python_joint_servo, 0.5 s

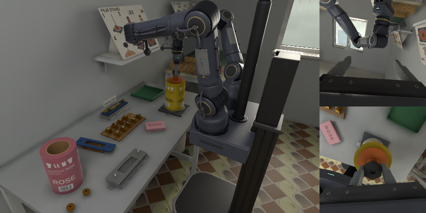R joints 21 31 61 106 -44 78 -153, 394 -103 256, 0 0 -100, 50 -87 0, 43. L joints -11 6 -12 98 67 89 81, 384 65 521, -8 -99 -7, 99 -7 -9, 110. Torso joints 543. Base. Camera -168 988 689, 46 -75 -48, -85 -53 2
right.servo_j([0.363, 0.547, 1.070, 1.844, -0.761, 1.364, -2.673])
right.gripper.move(0.043)
left.servo_j([-0.197, 0.113, -0.204, 1.712, 1.165, 1.556, 1.420])
left.gripper.move(0.110)
torso.move(0.543)
base.move(0.000, 0.000, 0.000)

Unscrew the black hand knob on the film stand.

right.servo_j([0.369, 0.565, 1.089, 1.841, -0.774, 1.383, -2.779])
right.gripper.move(0.057)
